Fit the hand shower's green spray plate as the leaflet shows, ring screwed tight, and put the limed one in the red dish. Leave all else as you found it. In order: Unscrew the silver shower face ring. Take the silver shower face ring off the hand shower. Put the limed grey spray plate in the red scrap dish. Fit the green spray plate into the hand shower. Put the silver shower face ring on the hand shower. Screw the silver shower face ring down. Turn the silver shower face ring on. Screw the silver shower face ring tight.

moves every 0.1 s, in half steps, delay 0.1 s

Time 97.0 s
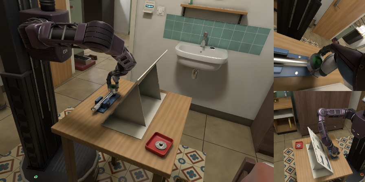C530 R480624472500600499444500583053t513507605i520572606m506572605r492535547l482535543e473542408

R497498503500532500500t500498500i500502500m500502500
R498500501500512500500t500497500i500505500m500504500
R498500501t501497500m500504499
Ri500502500
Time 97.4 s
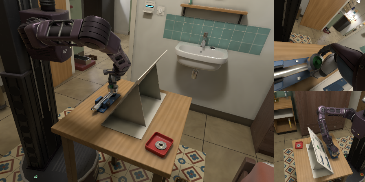C530 R480624472499600500464500593060t512503605i520576606m505575606r492535547l482535543e470538405

Rt500498500m500502500r500500501l500500501
Rt500496500i500503500m500504500r500498503l501498503
R499500502501488498500r500499505l500498504
R499500502501472498500r500499503l500499503
R499500502498436499500r500500502
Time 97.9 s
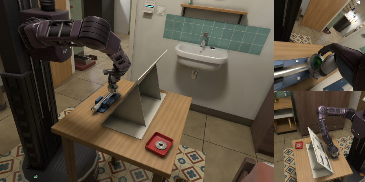C530 R480623472500600500461500592068t513499605i520579606m505580605r492534550l482533546e470539405

R499500502498404499500r500500502l500500501
R499500504500386500500l500500501
R499500504500382500500l500500501
R499500502500380500500r500500502l501500502
